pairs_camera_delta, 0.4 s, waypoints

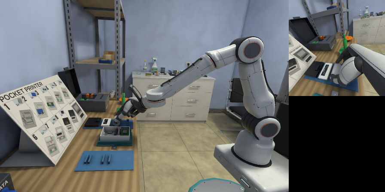R -154 118 861, -73 65 19, -3 -32 95, 32, tips 21 28 177, 21 102 178, 9 62 102, -14 57 91, -30 56 82. Camera 426, 4 -95 -30

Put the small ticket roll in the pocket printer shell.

position x=+1 y=-20 z=-7 grip=-15 thumb thumb_x=+0 thumb_y=+10 thumb_z=-1 index index_x=+1 index_y=-10 index_z=-2 middle middle_x=+0 middle_y=+0 middle_z=-7 ring ring_x=+0 ring_y=+1 ring_z=-6 little little_x=+0 little_y=+2 little_z=-5
